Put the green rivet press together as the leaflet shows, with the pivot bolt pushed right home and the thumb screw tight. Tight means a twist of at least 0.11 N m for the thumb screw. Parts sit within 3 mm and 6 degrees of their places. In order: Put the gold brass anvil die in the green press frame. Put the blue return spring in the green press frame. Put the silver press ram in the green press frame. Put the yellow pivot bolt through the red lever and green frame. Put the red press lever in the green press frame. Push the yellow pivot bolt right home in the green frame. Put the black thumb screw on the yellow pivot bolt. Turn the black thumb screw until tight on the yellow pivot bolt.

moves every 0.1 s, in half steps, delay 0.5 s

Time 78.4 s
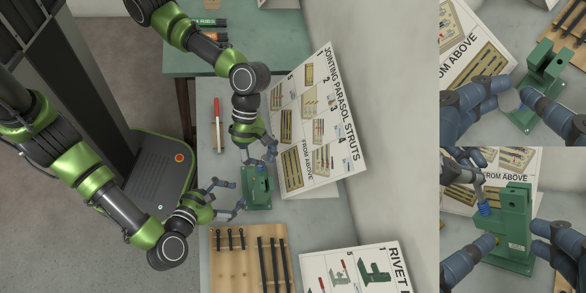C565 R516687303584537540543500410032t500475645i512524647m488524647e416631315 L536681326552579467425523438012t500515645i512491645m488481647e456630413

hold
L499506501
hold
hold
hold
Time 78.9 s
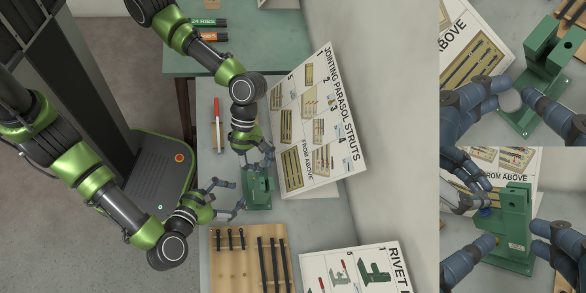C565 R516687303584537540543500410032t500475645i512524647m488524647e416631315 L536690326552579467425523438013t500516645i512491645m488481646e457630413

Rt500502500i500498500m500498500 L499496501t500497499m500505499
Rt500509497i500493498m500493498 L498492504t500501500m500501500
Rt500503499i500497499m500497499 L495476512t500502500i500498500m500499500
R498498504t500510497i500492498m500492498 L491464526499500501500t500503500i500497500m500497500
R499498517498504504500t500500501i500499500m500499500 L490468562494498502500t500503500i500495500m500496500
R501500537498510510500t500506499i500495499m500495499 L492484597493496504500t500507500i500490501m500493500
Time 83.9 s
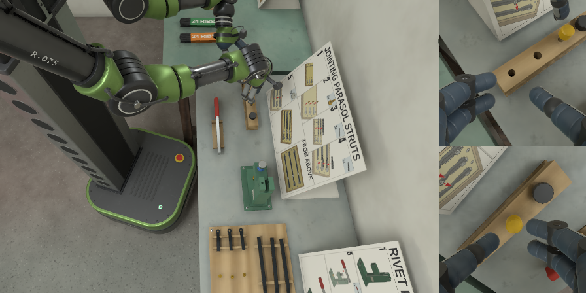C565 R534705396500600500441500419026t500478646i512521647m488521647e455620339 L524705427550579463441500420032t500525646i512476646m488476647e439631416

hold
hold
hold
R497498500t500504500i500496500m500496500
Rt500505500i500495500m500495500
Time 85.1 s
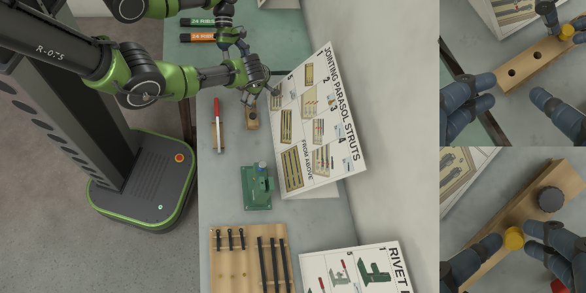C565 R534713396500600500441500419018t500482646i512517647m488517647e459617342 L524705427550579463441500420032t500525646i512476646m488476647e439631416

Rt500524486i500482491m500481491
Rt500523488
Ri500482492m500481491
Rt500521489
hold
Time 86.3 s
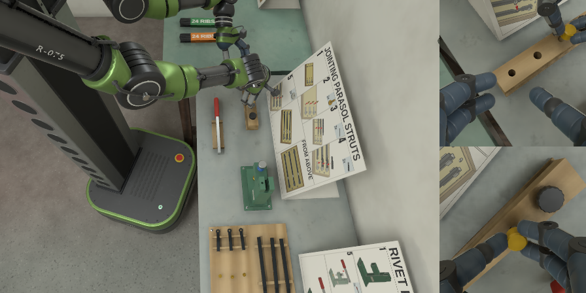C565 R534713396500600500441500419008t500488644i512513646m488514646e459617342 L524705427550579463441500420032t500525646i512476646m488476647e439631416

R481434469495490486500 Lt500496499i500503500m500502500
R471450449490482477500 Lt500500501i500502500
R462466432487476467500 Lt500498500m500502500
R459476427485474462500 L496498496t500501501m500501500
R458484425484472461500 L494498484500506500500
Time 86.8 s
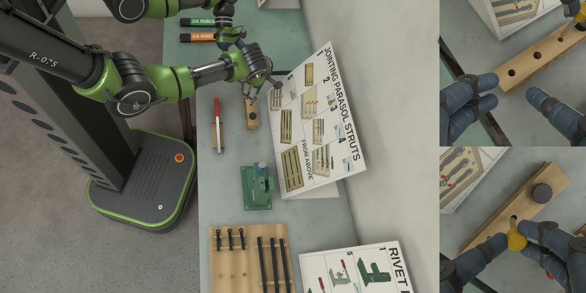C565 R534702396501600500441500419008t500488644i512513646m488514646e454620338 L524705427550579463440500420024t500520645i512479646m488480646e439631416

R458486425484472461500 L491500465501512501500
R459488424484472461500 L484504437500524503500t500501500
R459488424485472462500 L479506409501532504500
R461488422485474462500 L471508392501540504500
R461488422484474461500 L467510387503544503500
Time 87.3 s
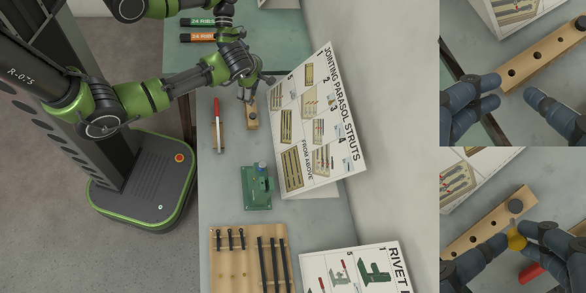C565 R529693385520598494453505412008t500488644i512513646m488514646e439627329 L524705427550579463440500420021t500519645i512481646m488481646e439631416

R464490420486476459500 L463510391504546499500
R467492417484478458500t500520490m500480491 L461512401506548498500
R471494416486480457500 L460512410506548495500
R474498413487482455500 L460512418506546492500
R481500412489484454500 L461512425508546491500
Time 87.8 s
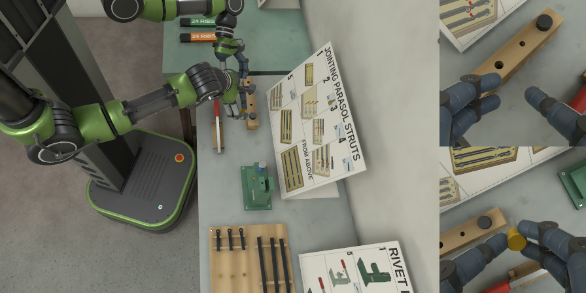C565 R522691369547588491473505404008t500488644i512513646m488514646e418631316 L520706411540580455426499433022t500520646i512481646m488481646e437630417

R484502410489488454500 L460512431508544488500
R489504411489490454500 L462512435508544488500
R491504412490492455500 L463510440506540489500
R493506410492492454500 L468508448506534492500
R497504409492494451500 L476506460505526493500
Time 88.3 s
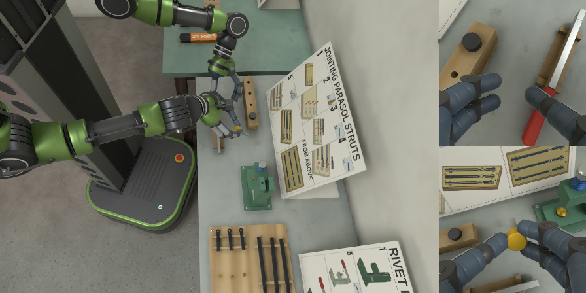C565 R517689353572569493489502401008t500488644i512513646m488513646e399629308 L512709392526582448408504460022t500520646i512481646m488481646e435630420

R497502406492494448500 L483504475503518495500
R499502405492494448500
R497502406492494448500
R499502411492494451500 L499500499
R498502425494496460500
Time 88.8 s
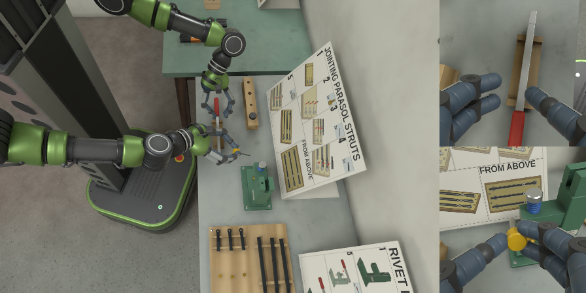C565 R515690334590544496496498400008t500488644i512513646m488513646e388626312 L505711379517583447402513488022t500520646i512481646m488481646e434630423

R498500443495496470500 L500500500
R498500464497498481500
hold
hold
hold
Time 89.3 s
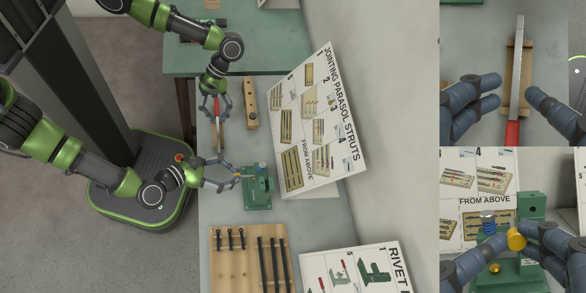C565 R515690316599511499500494400008t500488644i512513646m488513646e396628322 L504711377516583447401515494022t500520646i512481646m488481646e434630424

hold
hold
hold
hold
R497500503
hold
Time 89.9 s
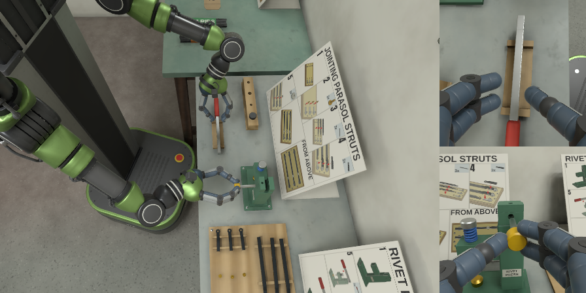C565 R515690310600500500500492400008t500488644i512513646m488513646e404630322 L504712377516583447401515494022t500520646i512481646m488481646e434630424

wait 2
L499516501
L499532501
L499548501
Rt500519491m500480490 L500552500500500503500
L499546501
L499536501
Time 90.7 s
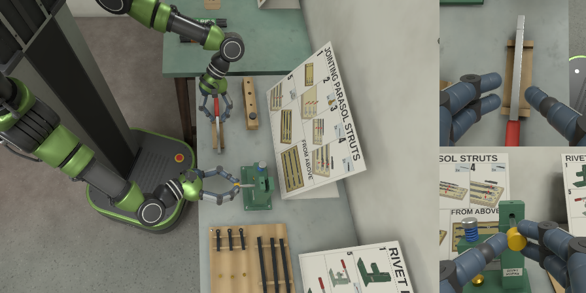C565 R515690310600500500500492400008t500488644i512513646m488513646e404630322 L504712377516583447401515494022t500520646i512481646m488481646e434630424

L499522501
hold
hold
hold
hold
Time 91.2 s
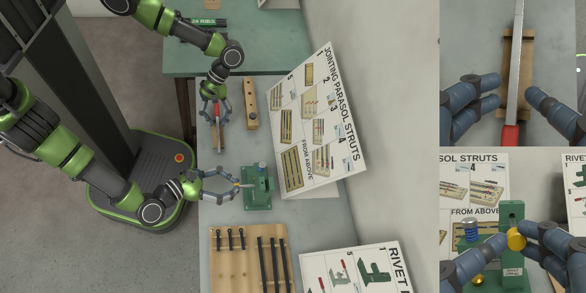C565 R515690310600500500500492400008t500488644i512513646m488513646e404630322 L504720377515583446401513494022t500520646i512481646m488481646e438631423

Lt500495500i500504500m500504500
hold
Lt500495500i500504500m500504500
Lt500495500i500504500m500504500
Lt500495500i500504500m500504500
Lt500495500i500504500m500504500
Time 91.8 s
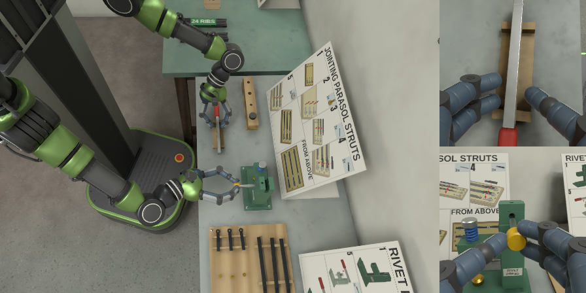C565 R515690310600500500500492400008t500488644i512513646m488513646e404630322 L504723377515583447401513494022t500520646i512481646m488481646e440631423

Lt500497500i500502500m500504500
Lt500500499i500499500m500505500
Lt500494497i500504498m500503498
Lt500485492i500512495m500510495
Lt500477488i500518492m500516492
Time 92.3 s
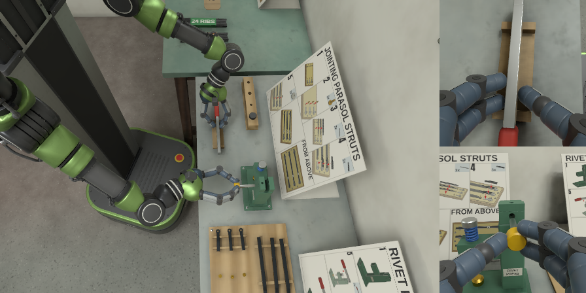C565 R515690310600500500500492400008t500488644i512513646m488513646e404630322 L504723377515583447401513494010t500513646i512486646m488487646e440631423

Lt500477488i500519492m500517492
Lm500517492
hold
hold
L500484500
L500466500
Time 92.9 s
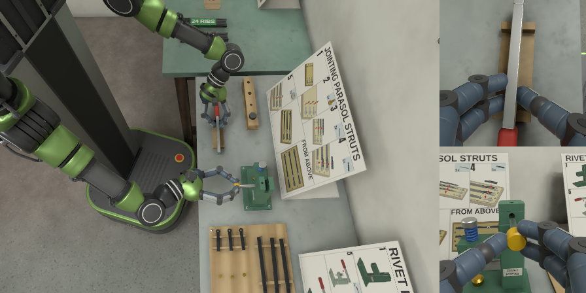C565 R515690310600500500500492400008t500488644i512513646m488513646e404630322 L504723377515583447401513494004t500510644i512488646m488489646e440631423

L501440499
L505420493500498497500
L518404478499494496500
L534398462496488493500
L547398448493484493500
L558400438493482493500
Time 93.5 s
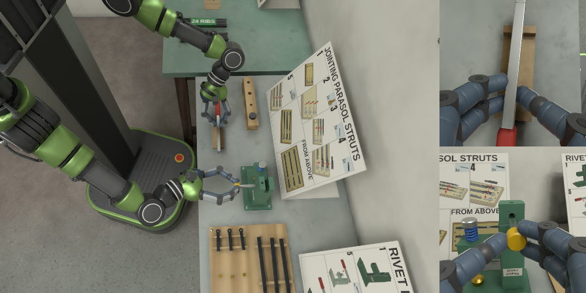C565 R515690310600500500500492400008t500488644i512513646m488513646e404630322 L504720377515583447401513493004t500510644i512488646m488489646e439631423

L562402432493482493500
Ri500481491m500479490 L564406427493484493500
L564414422496488496500
L568424414
L567442406503504503500t500479489m500518491
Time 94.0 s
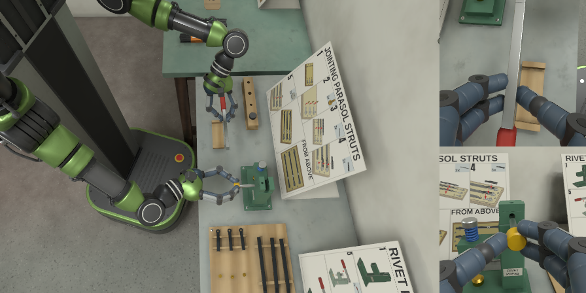C565 R515690310600500500500492400008t500488644i512513646m488513646e404630322 L510701370521582446402517487004t500510644i512488646m488489646e435630424

L564460403507512505500
L557476410509518508500
L546484422509518508500
L533490441507514507500
L521492460504510504500
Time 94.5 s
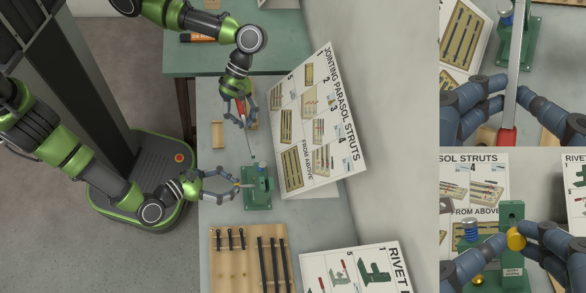C565 R515690310600500500500492400008t500488644i512513646m488513646e404630322 L524684355529580447405520477004t500510644i512488646m488489646e444631423

L511494479
hold
R499498501
hold
hold
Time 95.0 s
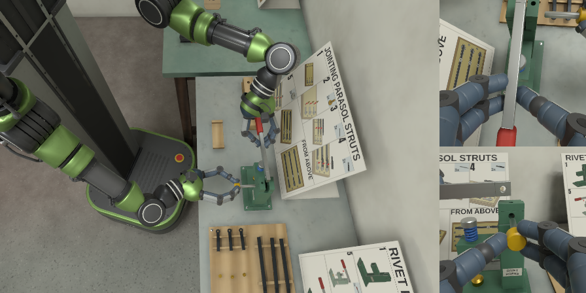C565 R515690310600500500500492400008t500488644i512513646m488513646e404630322 L534680338519584449402515489004t500510644i512488646m488489646e464629412

hold
L499504501503500500500
L497510503504502502500
L497512503
L494508502504502502500
L494506502
L493504501
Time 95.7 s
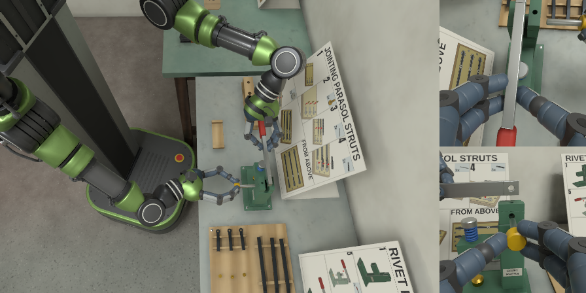C565 R515690310600500500500492400008t500488644i512513646m488513646e404630322 L536680336518584449402515490004t500510644i512488646m488489646e468628409

Rt500519492 L494504502
L496506501
L499510501
L500512503
L500514503
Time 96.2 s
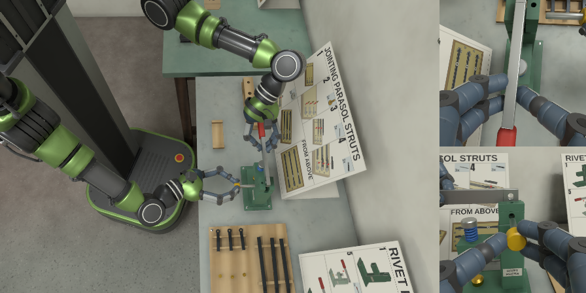C565 R515690310600500500500492400008t500488644i512513646m488513646e404630322 L535682336516585451401514492004t500510644i512488646m488489646e469628409

L500516503
L499518501
L499516501t500480490i500518492m500519491
hold
L499504501
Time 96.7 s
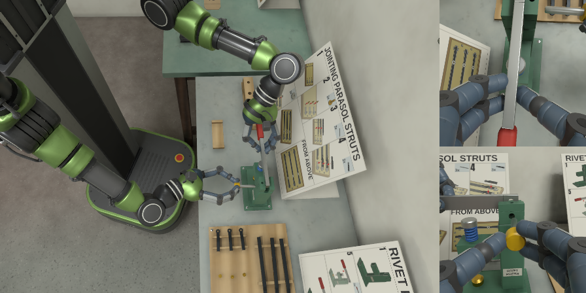C565 R515690310600500500500492400008t500487645i512512646m488512646e404630322 L535685336516586451401514492004t500510644i512488646m488489646e469628409

hold
hold
hold
R500498500500498500500
R506496500499494501500 L499498499
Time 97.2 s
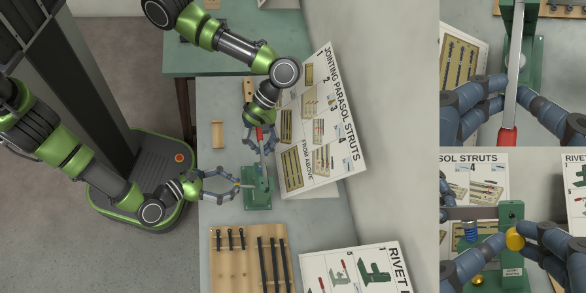C565 R515690310600500500500492400008t500487645i512512646m488512646e404630322 L535688337516586451401514492004t500510644i512488646m488489646e469627409

R508496501499492501500
R511496501497492500500t500521490i500483492
R508498501
R508498501500496500500
R508498501
R510498502
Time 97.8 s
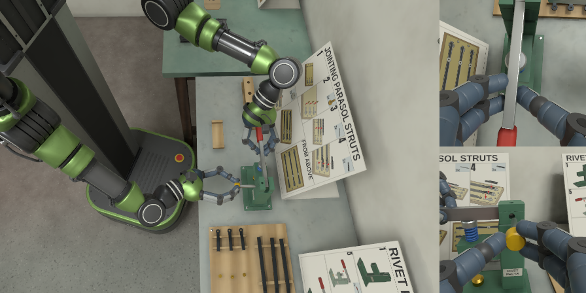C565 R515690310600500501501492400008t500487645i512512646m488512646e404630322 L535689337516586451401514492004t500510644i512488646m488489646e469627409

R510498502
R513498502
R513498502
R511498501
R508498501
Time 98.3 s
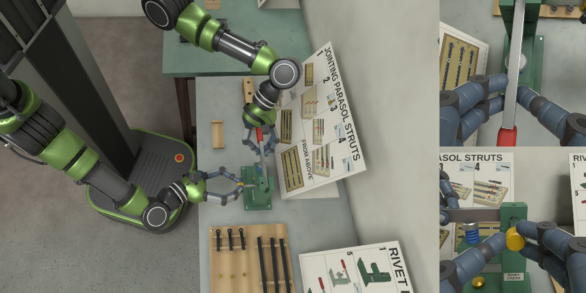C565 R518690310600500505505491401008t500487645i512512646m488512646e407630321 L535689336516586451401514492004t500510644i512488646m488489646e469627408

R506498500 Lm500519490
R506500500
R507500502
R510498502
R511498504
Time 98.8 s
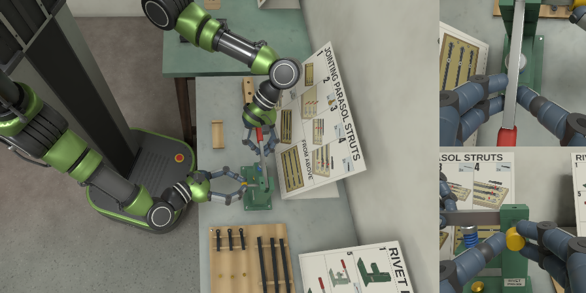C565 R520690310600501506506491401008t500487645i512512646m488512646e409631319 L535689336516586451401514492004t500510644i512488646m488489646e469627408

R513498502
R513498502
R514498501
R513500502
R513500502
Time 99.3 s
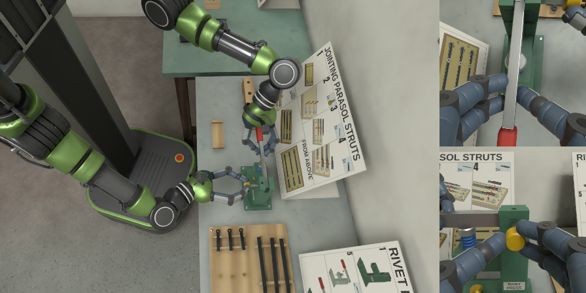C565 R522690310600501506506491401008t500487645i512512646m488512646e410631319 L535689336516586451401514492004t500510644i512488646m488490646e469627408

R513500502
R510498502
hold
hold
hold
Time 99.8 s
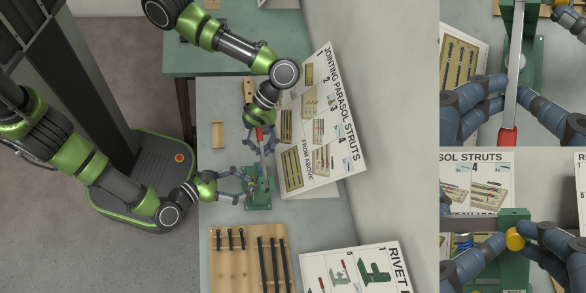C565 R525690310600500506506491401008t500487645i512512646m488512646e412631317 L535689336516586451401514492004t500510644i512488646m488490646e469627408

Rt500516493i500487495m500485493 L499500501t500485494i500514494m500515493
Rt500506498i500496498m500495498 Lt500495498i500505498m500505498
Rt500499500i500501500m500501500 L499498501t500501500i500499500m500499500
Rt500498500i500502500m500502500 Lt500502500i500498500m500498500
Rt500497500i500503500m500503500 Lt500503500i500497500m500497500
Rt500497500i500503500m500503500 Lt500504500i500496500m500496500
